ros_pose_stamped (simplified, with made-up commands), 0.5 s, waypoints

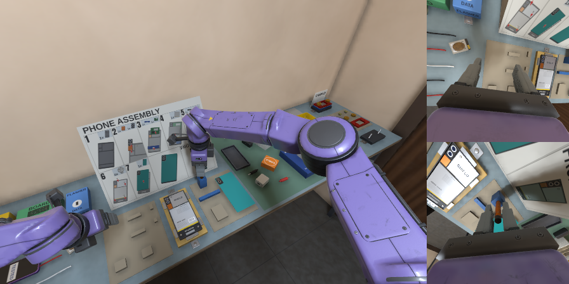R 605 -82 894, 0 0 -100, 98 -21 0, 23. L 456 224 909, 49 -3 -87, 22 -96 15, 70. Base. Camera 132 -19 1450, 73 -17 -66, -22 -97 0
right_pose: {position: {x: 0.6054, y: -0.0816, z: 0.8938}, orientation: {x: 0.777, y: 0.630, z: 0.001, w: 0.001}}
right_gripper: {position: 0.0229}
left_pose: {position: {x: 0.4558, y: 0.2242, z: 0.9090}, orientation: {x: 0.960, y: 0.126, z: 0.247, w: 0.046}}
left_gripper: {position: 0.0695}
base: {forward: 0.0000, left: 0.0000, turn_left: 0.000}

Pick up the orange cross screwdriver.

right_pose: {position: {x: 0.6050, y: -0.0813, z: 0.8765}, orientation: {x: 0.777, y: 0.630, z: 0.000, w: 0.001}}
left_pose: {position: {x: 0.4557, y: 0.2243, z: 0.9091}, orientation: {x: 0.960, y: 0.126, z: 0.246, w: 0.047}}
